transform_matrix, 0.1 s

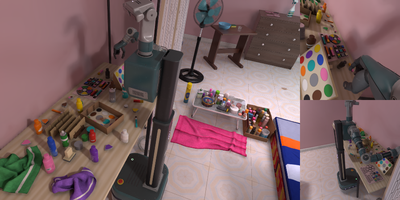R 435 -487 180, 0 0 -100, 78 62 0, 23, tips 15 20 125, 15 73 126, 6 43 74, -10 40 66, -22 39 59. Base. Camera -274 928 988, 22 -76 -61, -94 -34 9
matrix: -0.622 0.783 -0.003 0.435 0.783 0.622 -0.001 -0.487 0.001 -0.003 -1.000 0.180; gripper: 0.023; thumb: 0.015 0.020 0.125; index: 0.015 0.073 0.126; middle: 0.006 0.043 0.074; ring: -0.010 0.040 0.066; little: -0.022 0.039 0.059
base: 0.000 0.000 0.000

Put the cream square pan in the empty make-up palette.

matrix: -0.820 0.573 -0.006 0.439 0.573 0.820 0.008 -0.472 0.010 0.003 -1.000 0.161; gripper: 0.024; index: 0.014 0.073 0.126; middle: 0.006 0.043 0.075; ring: -0.010 0.040 0.065; little: -0.021 0.039 0.059
